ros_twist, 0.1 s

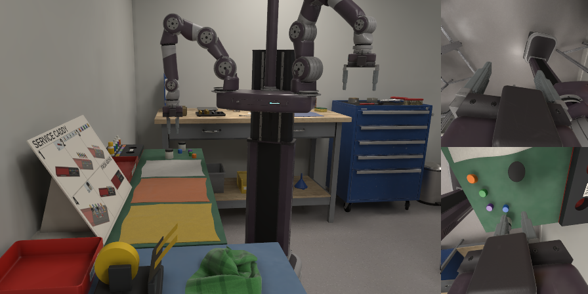R 145 -426 115, 0 0 -100, 46 -89 0, 29. L 201 404 355, 0 1 -100, -1 -100 -1, 94. Base. Camera 1664 391 431, -91 -34 -22, -35 94 1

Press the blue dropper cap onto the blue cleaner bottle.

right_twist: {linear: {x: -0.071, y: 0.065, z: -0.072}, angular: {x: 0.00, y: 0.00, z: 0.00}}
right_gripper: {position: 0.029}
left_twist: {linear: {x: -0.004, y: 0.001, z: 0.000}, angular: {x: 0.00, y: 0.00, z: 0.00}}
left_gripper: {position: 0.094}
cmd_vel: {linear: {x: 0.000, y: 0.000}, angular: {z: 0.00}}
